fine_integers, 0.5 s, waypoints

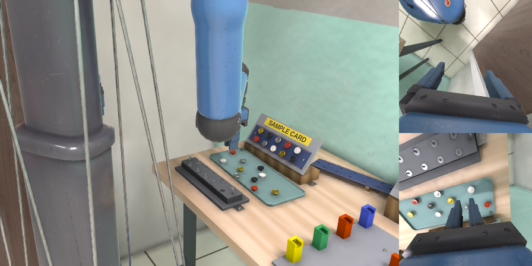R 448 -135 78, 0 0 -100, 68 73 0, 19. L 371 341 137, 0 0 -100, 5 100 0, 94. Base. Camera -652 -490 617, 84 36 -40, 40 -92 2
44788,-13485,7798,-11437,-29212,-32,1853,37111,34117,13677,757,31369,-61,9400,0,0,0

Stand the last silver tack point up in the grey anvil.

54779,-13207,6260,-10893,-29441,-21,1853,37142,34126,13650,758,31376,-67,9400,-4,-2,-1
